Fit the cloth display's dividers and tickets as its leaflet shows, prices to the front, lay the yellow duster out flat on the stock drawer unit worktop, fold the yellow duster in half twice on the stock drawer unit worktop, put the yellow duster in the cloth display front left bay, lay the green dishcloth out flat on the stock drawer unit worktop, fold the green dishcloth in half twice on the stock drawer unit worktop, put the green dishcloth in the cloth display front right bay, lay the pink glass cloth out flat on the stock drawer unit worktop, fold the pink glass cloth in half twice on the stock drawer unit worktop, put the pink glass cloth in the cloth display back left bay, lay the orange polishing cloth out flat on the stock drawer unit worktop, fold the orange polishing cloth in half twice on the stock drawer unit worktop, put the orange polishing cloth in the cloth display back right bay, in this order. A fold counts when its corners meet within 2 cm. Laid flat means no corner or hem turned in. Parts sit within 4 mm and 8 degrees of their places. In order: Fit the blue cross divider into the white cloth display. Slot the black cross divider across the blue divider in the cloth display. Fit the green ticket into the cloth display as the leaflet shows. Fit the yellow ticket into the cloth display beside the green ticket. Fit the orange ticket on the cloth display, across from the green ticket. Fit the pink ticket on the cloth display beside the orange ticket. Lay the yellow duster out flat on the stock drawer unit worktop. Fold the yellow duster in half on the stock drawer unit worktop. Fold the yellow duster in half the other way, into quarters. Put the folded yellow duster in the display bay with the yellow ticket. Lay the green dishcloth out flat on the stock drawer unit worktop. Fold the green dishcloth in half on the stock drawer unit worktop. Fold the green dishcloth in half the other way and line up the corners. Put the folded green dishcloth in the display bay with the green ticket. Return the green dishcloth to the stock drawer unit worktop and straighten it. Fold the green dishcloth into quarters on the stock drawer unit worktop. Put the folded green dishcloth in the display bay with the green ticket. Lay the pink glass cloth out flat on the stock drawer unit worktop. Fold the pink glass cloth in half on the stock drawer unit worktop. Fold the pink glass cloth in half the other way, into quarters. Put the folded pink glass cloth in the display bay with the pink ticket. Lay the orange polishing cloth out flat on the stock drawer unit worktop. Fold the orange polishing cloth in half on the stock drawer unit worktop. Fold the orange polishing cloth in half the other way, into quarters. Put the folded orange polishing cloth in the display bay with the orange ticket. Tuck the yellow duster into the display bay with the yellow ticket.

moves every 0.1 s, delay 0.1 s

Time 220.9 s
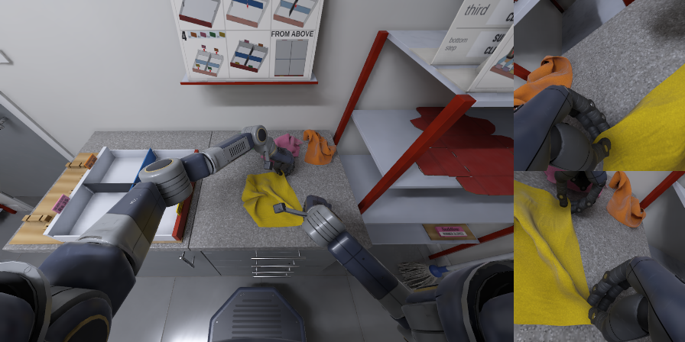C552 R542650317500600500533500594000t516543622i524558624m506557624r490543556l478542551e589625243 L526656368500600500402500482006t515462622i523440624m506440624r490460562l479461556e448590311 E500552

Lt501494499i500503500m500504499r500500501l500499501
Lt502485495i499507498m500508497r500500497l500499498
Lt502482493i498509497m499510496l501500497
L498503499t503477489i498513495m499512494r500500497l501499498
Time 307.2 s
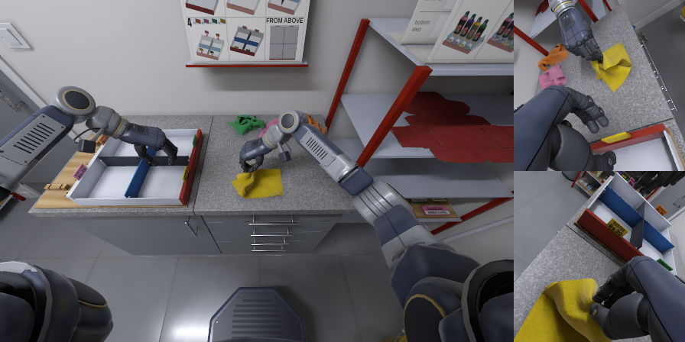C552 R493634355495600500400495499000t517548621i517560626m503548621r490543556l478542551e573600303 L426613346500600500404500473030t515476624i524431626m506431625r490460566l479461560e379568269 E500552

R481497497
R479500497500501499500
R480504496500501499500
R481508496501500499500
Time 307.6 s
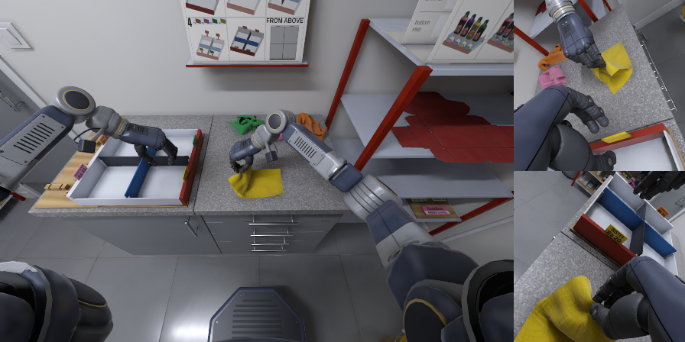C552 R484635354497600499400497499000t517548621i517560626m503548621r490543556l478542551e567599306 L426613346500600500404500473030t515476624i524431626m506431625r490460566l479461560e379568269 E500552

R482510496501500499500e487497504
R482511496500500499500
R482512497500500499500
R483512497500500499500
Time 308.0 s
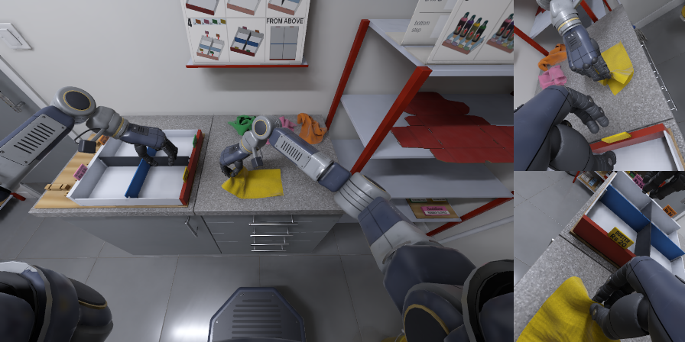C552 R476640353499600499400499499000t517548621i517560626m503548621r490543556l478542551e561598307 L426613346500600500404500473030t515476624i524431626m506431625r490460566l479461560e379568269 E500552

R484512497
R485514498
R487516498501500500500
R491513498
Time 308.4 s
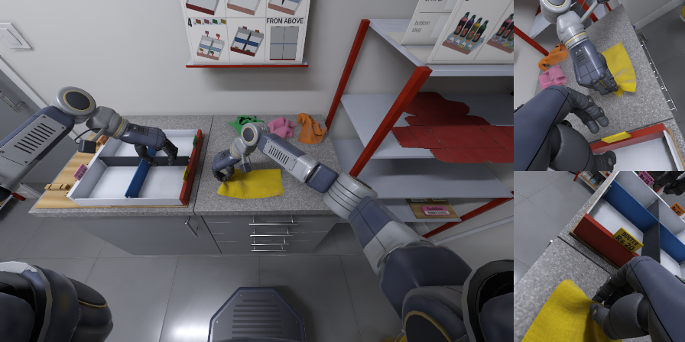C552 R469647353500600499400500499000t517548621i517560626m503548621r490543556l478542551e554599307 L426613346500600500404500473030t515476624i524431626m506431625r490460566l479461560e379568269 E500552

R495508498
R498504498
R500501499
hold
